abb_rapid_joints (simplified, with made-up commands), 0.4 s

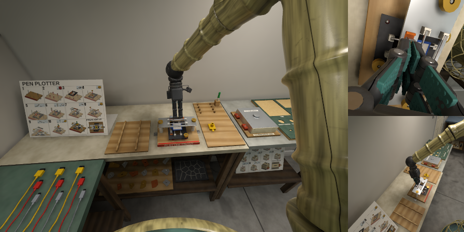R joints 141 1 22 96 -13 -65 115, 697 -53 106, -30 -5 -95, -95 -2 30, 2. Torso joints 530. Base. Head -3 39. Camera 136 -4 550, 78 -4 -63, -5 -100 0
MoveAbsJ [140.5,1.3,21.9,96.0,-13.4,-65.4,114.6], v10, fine, tool0;
g_MoveTo 1.7;
Set_torso [530.3];
Set_base [0.0,0.0,0.0];
Set_head [-2.9,38.9];

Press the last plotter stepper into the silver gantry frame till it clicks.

MoveAbsJ [140.5,1.3,21.9,96.0,-13.5,-65.3,114.6], v10, fine, tool0;
g_MoveTo 12.0;
Set_base [0.0,0.1,0.0];
